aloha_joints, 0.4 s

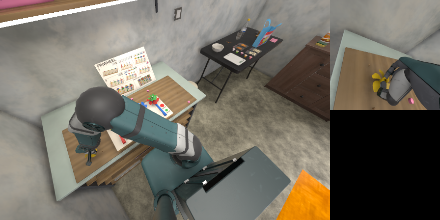R joints -56 37 115 -9 0, 357 459 42, 0 0 -100, 57 82 0, 3, tips 18 33 106, 18 59 108, 6 44 64. Torso joints 613. Base. Camera 1 139 751, 48 -27 -84, -49 -87 0
[-0.969, 0.641, 2.011, -0.156, 0.000, 0.03, 0.018, 0.033, 0.106, 0.018, 0.059, 0.108, 0.006, 0.044, 0.064, 0.613, 0.000, 0.000, 0.000]

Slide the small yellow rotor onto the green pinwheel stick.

[-0.824, 0.481, 2.179, -0.165, -0.001, 0.00, 0.019, 0.037, 0.104, 0.019, 0.055, 0.105, 0.006, 0.045, 0.063, 0.613, 0.000, 0.000, 0.000]
